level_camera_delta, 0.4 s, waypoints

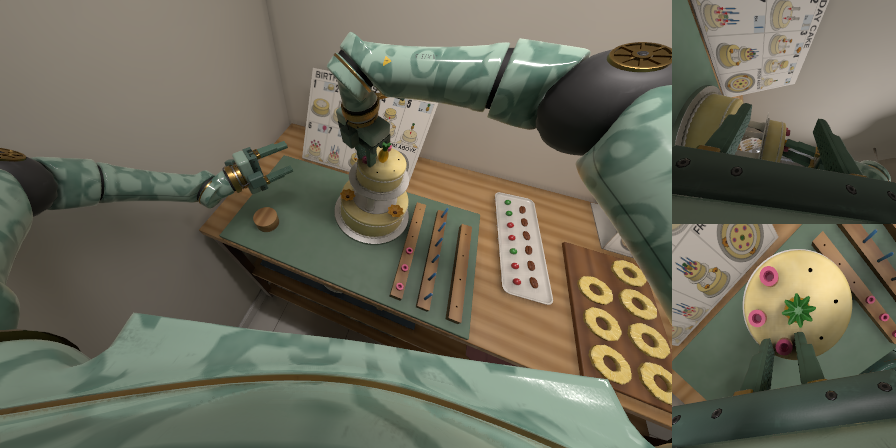R 73 367 424, 20 97 16, 61 0 -79, 25. L -138 419 478, 85 -1 53, -1 -100 0, 72. Base. Camera 614, 0 84 54, 100 0 0

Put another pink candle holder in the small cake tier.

R501476495500500500500 B500500500
